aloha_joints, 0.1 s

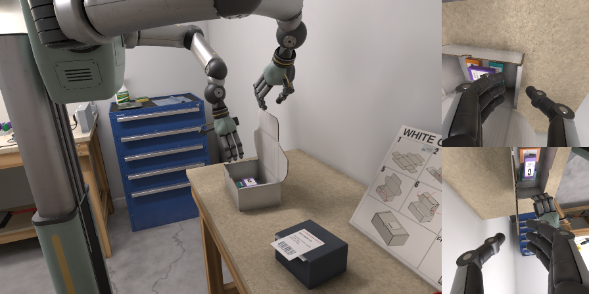R joints 94 34 -94 91 -58 23 -27, 573 -21 1184, -4 57 -82, -100 -2 4, 35, tips 0 -27 145, 23 26 147, 0 26 146, -23 26 147. L joints 86 32 -116 113 -55 -23 77, 461 95 973, 19 -14 -97, -1 99 -14, 35, tips 0 27 145, 23 -26 146, 0 -26 147, -23 -26 146. Torso joints 920. Base. Camera 252 -929 1367, 15 93 -33, 98 -19 -7
[1.493, 0.554, -2.018, 1.972, -0.953, -0.404, 1.344, 0.28, 0.000, 0.027, 0.145, 0.023, -0.026, 0.146, 0.000, -0.026, 0.147, -0.023, -0.026, 0.146, 1.636, 0.595, -1.641, 1.593, -1.013, 0.399, -0.465, 0.28, 0.000, -0.027, 0.145, 0.023, 0.026, 0.147, 0.000, 0.026, 0.146, -0.023, 0.026, 0.147, 0.920, 0.000, 0.000, 0.000]

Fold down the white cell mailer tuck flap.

[1.481, 0.554, -2.022, 1.961, -0.942, -0.409, 1.331, 0.28, 0.000, 0.028, 0.145, 0.023, -0.026, 0.146, 0.000, -0.026, 0.147, -0.023, -0.026, 0.147, 1.620, 0.592, -1.645, 1.596, -1.003, 0.385, -0.466, 0.28, 0.000, -0.027, 0.145, 0.023, 0.026, 0.146, 0.000, 0.025, 0.147, -0.023, 0.025, 0.147, 0.919, 0.000, 0.000, 0.000]
